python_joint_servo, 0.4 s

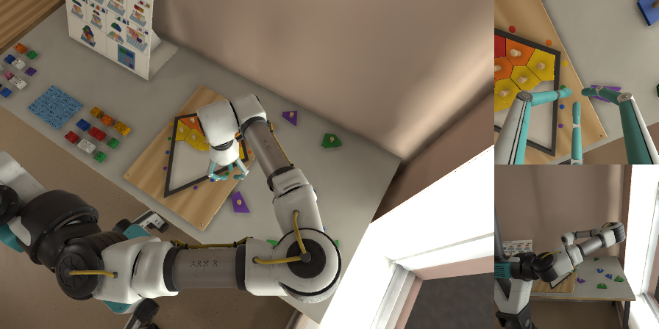R joints 126 57 -117 121 -83 81 21, 448 -210 71, 0 -5 -100, -78 -62 3, 21, tips 0 -17 200, 15 9 200, -15 8 199. Torso joints 201. Base. Camera 207 -473 941, 31 25 -92, 60 -80 -1
arm.servo_j([2.203, 0.998, -2.040, 2.107, -1.454, 1.414, 0.373])
arm.gripper.move(0.021)
arm.move_thumb(0.000, -0.017, 0.200)
arm.move_index(0.015, 0.009, 0.200)
arm.move_middle(-0.015, 0.008, 0.199)
torso.move(0.201)
base.move(0.000, 0.000, 0.000)

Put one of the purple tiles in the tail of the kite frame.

arm.servo_j([2.233, 1.192, -2.102, 2.217, -1.547, 1.471, 0.033])
arm.move_middle(-0.015, 0.009, 0.199)
